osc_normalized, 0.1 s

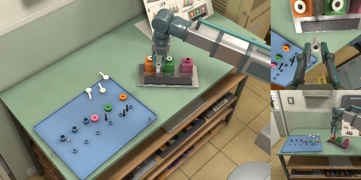R 643 230 154, 0 0 -100, -72 -70 0, 23. Base. Camera -8 992 1184, 46 -44 -77, -68 -73 1

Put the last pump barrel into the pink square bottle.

[-0.035, -0.145, 0.020, 0.000, 0.000, 0.000, 0.60, 0.000, 0.000, 0.000]
